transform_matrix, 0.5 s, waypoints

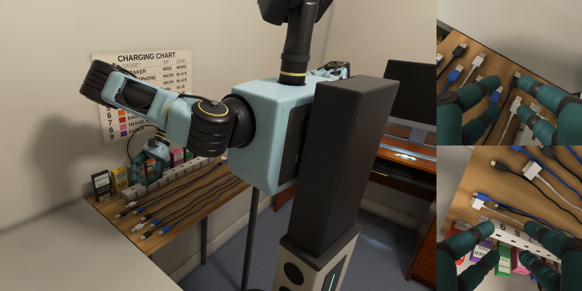R 404 -176 137, 30 28 -91, -69 73 0, 29, tips 19 -23 131, 19 23 131, -19 18 131, -19 -18 131. L 379 254 109, -19 67 -72, 81 52 27, 17, tips 19 16 131, 19 -17 131, -19 -17 131, -19 16 131. Base. Camera -322 557 579, 68 -60 -42, -65 -76 5
right matrix: -0.663 -0.688 0.296 0.404 -0.627 0.726 0.282 -0.176 -0.409 0.001 -0.913 0.137; gripper: 0.029; thumb: 0.019 -0.023 0.131; index: 0.019 0.023 0.131; middle: -0.019 0.018 0.131; ring: -0.019 -0.018 0.131
left matrix: -0.553 0.812 -0.189 0.379 0.534 0.519 0.667 0.254 0.640 0.268 -0.720 0.109; gripper: 0.017; thumb: 0.019 0.016 0.131; index: 0.019 -0.017 0.131; middle: -0.019 -0.017 0.131; ring: -0.019 0.016 0.131
base: 0.000 0.000 0.000

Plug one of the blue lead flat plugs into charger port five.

right matrix: -0.663 -0.688 0.296 0.404 -0.627 0.726 0.283 -0.176 -0.410 0.002 -0.912 0.136; middle: -0.019 0.019 0.130; ring: -0.019 -0.019 0.131
left matrix: -0.228 0.958 -0.174 0.370 0.477 0.266 0.838 0.273 0.849 0.108 -0.518 0.071; middle: -0.019 -0.017 0.132
